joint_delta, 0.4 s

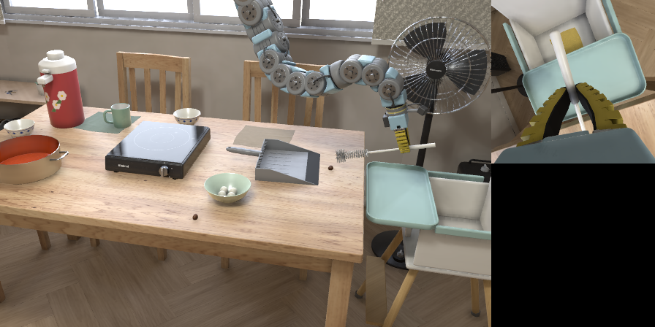R joints -75 10 11 23 24 -34 -5, 347 587 122, 6 34 -94, 99 -15 1, 10. Torso joints 314. Base. Camera 1860 351 819, -87 -18 -46, -20 98 0

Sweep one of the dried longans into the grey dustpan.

R487498490508524500437494 B500500500
